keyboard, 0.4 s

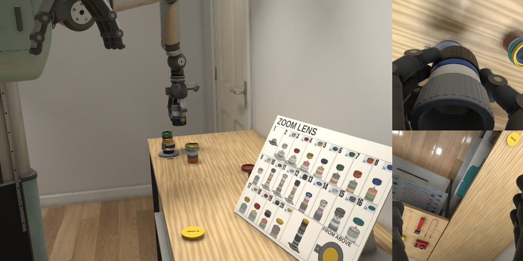R -215 15 753, 0 100 0, 77 0 64, 126, tips 0 -75 145, 23 74 147, 0 74 147, -23 74 147. L -85 355 1656, -1 100 0, 38 1 -92, 52, tips 0 33 145, 23 -28 146, 0 -37 147, -23 -30 146. Base. Camera 1363, -1 24 97, 100 5 0

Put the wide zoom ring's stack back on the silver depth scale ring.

L> a41 f1 s4 x15
